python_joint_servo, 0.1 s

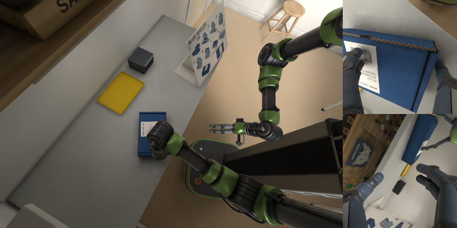R joints -89 -37 122 -27 -104 68, 256 -112 895, 90 0 -44, 39 49 78, 60, tips 0 -39 146, 12 38 146, -12 38 147. L joints -24 13 85 -17 -109 -58, 509 18 855, 7 -34 -94, -19 92 -35, 126, tips 0 75 145, 12 -75 147, -12 -75 146. Torso joints 696. Base. Camera 492 170 1617, -2 -39 -92, -98 -17 9
right.servo_j([-1.560, -0.640, 2.129, -0.473, -1.813, 1.195])
right.gripper.move(0.060)
right.move_thumb(0.000, -0.039, 0.146)
right.move_index(0.012, 0.038, 0.146)
right.move_middle(-0.012, 0.038, 0.147)
left.servo_j([-0.423, 0.229, 1.477, -0.291, -1.898, -1.006])
left.gripper.move(0.126)
left.move_thumb(0.000, 0.075, 0.145)
left.move_index(0.012, -0.075, 0.147)
left.move_middle(-0.012, -0.075, 0.146)
torso.move(0.696)
base.move(0.000, 0.000, 0.000)

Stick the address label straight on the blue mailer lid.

right.servo_j([-1.563, -0.640, 2.129, -0.473, -1.816, 1.198])
right.move_thumb(0.000, -0.040, 0.146)
right.move_index(0.012, 0.037, 0.147)
left.servo_j([-0.429, 0.224, 1.510, -0.298, -1.930, -1.011])
left.move_index(0.012, -0.073, 0.147)
left.move_middle(-0.012, -0.073, 0.147)
